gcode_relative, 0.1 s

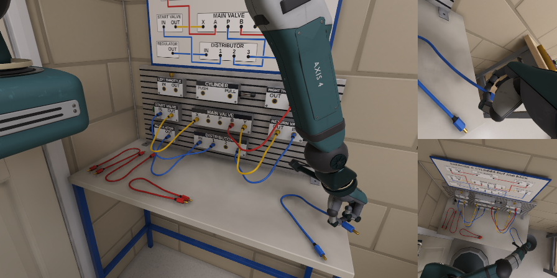R 464 -486 62, -10 -4 -99, 73 -68 -4, 0, tips 18 38 105, 21 54 108, 7 45 63. Camera -59 -391 466, 81 43 -39, 47 -88 2

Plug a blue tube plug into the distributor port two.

G91 G1 X-1.5 Y18.8 Z7.6 A-0.3 B0.6 C2.1 S0.0
M100 (thumb) 0.4 2.0 -1.5
M100 (index) 0.6 -2.0 -1.5
